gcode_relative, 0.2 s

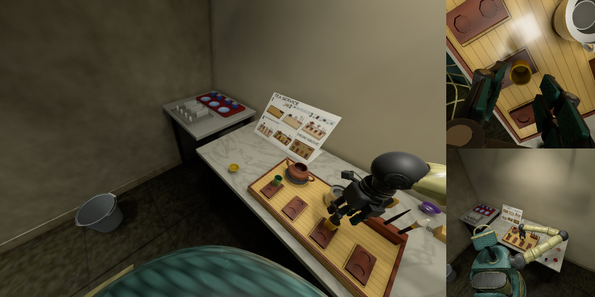R 482 -257 158, 0 0 -100, 26 -97 0, 47. Base. Camera 127 31 654, 69 28 -67, 38 -93 0

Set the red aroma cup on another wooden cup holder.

G91 G1 X-0.1 Y-0.6 Z3.4
